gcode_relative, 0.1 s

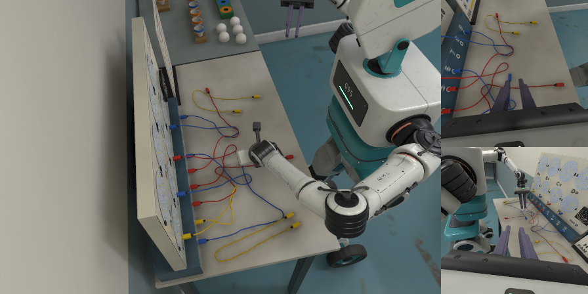R 182 -409 307, 37 79 -50, 91 -42 0, 24. L 442 -35 101, 3 -58 -82, -100 -7 1, 24. Base. Camera 597 626 1087, -5 -59 -81, -98 18 -8

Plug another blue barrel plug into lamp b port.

T2 G91 G1 X5.9 Y-1.7 Z-10.1 A0.0 B-0.1 C-0.8 S24.2
